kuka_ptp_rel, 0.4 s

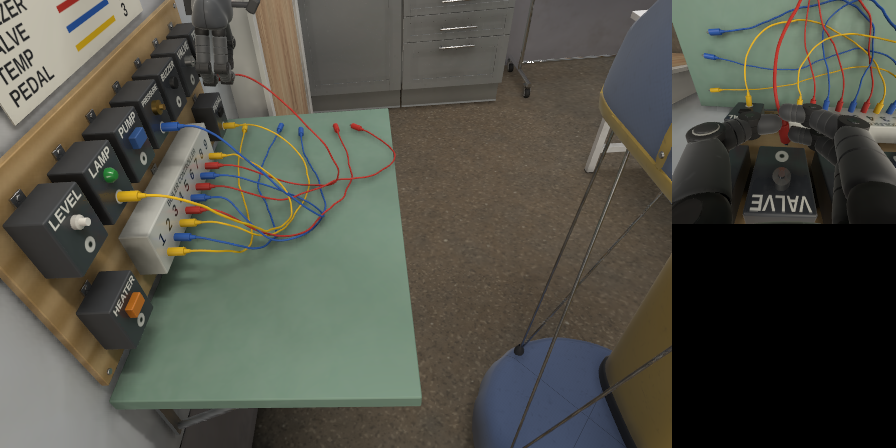R joints 113 43 -116 99 -73 9 54, 833 -310 1051, 12 0 -99, -1 100 0, 1, tips 0 -14 158, 15 3 160, -15 16 161. Torso joints 731. Base. Camera 534 523 1410, 10 -73 -67, -99 -4 -9

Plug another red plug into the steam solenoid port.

PTP_REL {A1 -0.45, A2 -1.17, A3 0.08, A4 -2.66, A5 -0.08, A6 1.08, A7 6.57}
GRIP(0.0)
